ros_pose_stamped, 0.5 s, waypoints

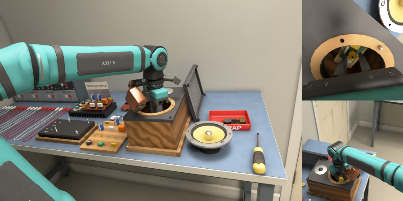R 395 -155 94, -6 6 -100, -70 -72 0, 33. Camera -232 -413 476, 84 36 -42, 33 -93 -15
pose: {position: {x: 0.3951, y: -0.1551, z: 0.0939}, orientation: {x: -0.926, y: 0.376, z: 0.040, w: 0.017}}
gripper: {position: 0.0333}

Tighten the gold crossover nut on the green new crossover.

pose: {position: {x: 0.3961, y: -0.1549, z: 0.0940}, orientation: {x: -0.933, y: 0.357, z: 0.042, w: 0.013}}
gripper: {position: 0.0003}
